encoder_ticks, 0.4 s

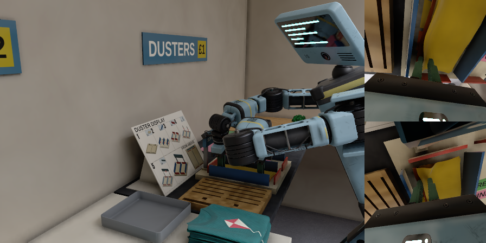R joints 114 -3 -106 61 -88 84 -115, 551 16 56, 1 -17 -99, -1 -99 17, 14. L joints 100 24 -90 117 74 -81 93, 377 19 55, 0 -17 -99, -1 -99 17, 14. Torso joints 418. Base. Camera 99 1263 551, 45 -87 -21, -89 -46 -1
3347,2008,843,2742,1044,3006,743,14,3184,2325,1020,3384,2887,1128,3103,14,418,0,0,2048

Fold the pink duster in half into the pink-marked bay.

3352,2010,846,2746,1047,3010,744,14,3188,2325,1026,3387,2894,1123,3105,14,418,0,0,2048
